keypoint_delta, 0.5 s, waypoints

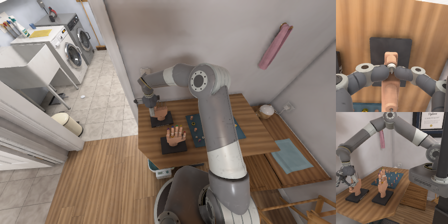R -119 734 544, 0 100 2, -21 -2 98, 7, tips 0 -17 157, 30 105 172, 0 14 160, -30 108 170. Base. Head 20 54. Camera 878, 0 81 59, 100 0 0

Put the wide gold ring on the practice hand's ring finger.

R501430499503501481495500520t500490500i500514489m500510500r500511492 B500500500
